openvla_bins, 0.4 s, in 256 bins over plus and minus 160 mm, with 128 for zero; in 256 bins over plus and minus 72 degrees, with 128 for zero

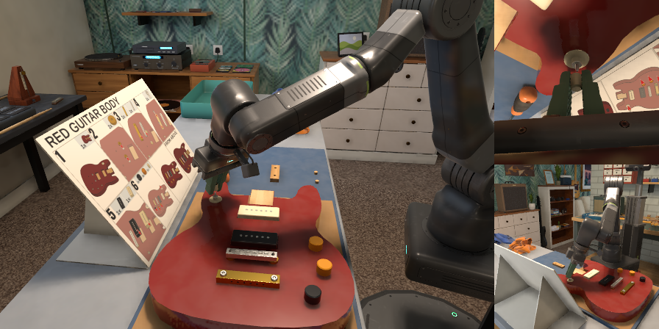R -74 50 729, -25 68 69, -76 30 -57, 11. Camera 471, 0 -88 -47

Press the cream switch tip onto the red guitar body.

128 131 128 128 128 128 0
